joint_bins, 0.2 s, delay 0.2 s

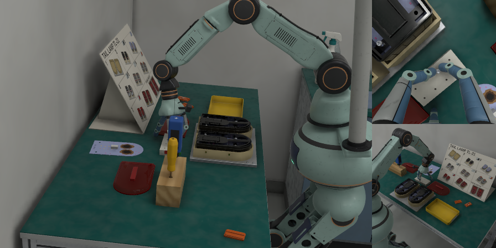R joints 0 45 88 16 54 -31, 486 53 37, -23 23 -95, 93 35 -14, 74, tips 0 -3 144, 17 10 148, -97 56 127. Torso joints 275. Base. Camera 321 1789 871, 7 -91 -40, -99 -10 6

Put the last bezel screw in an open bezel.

128 128 128 128 128 128 131 128 128 128 128 128 128 128 128 128 128 128 128 128
